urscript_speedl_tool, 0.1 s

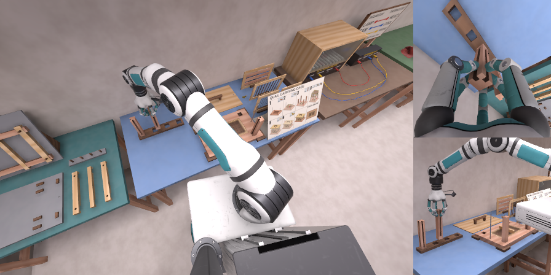R -324 729 590, 0 100 0, -91 0 -40, 23, tips 0 -23 146, 19 -5 144, 8 15 144, -8 16 143, -20 -6 145. Base. Camera 936, 0 87 50, 100 0 0

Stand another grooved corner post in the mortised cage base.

speedl(in_tool([0.075, -0.213, -0.049, 0.00, 0.00, 0.00]), a=5)
rq_move(243)
set_thumb([0.000, 0.000, 0.000])
set_index([0.000, 0.000, 0.000])
set_middle([0.000, 0.000, 0.000])
set_ring([0.000, 0.000, 0.000])
set_little([0.011, 0.005, -0.010])
set_base([0.000, 0.000, 0.00])
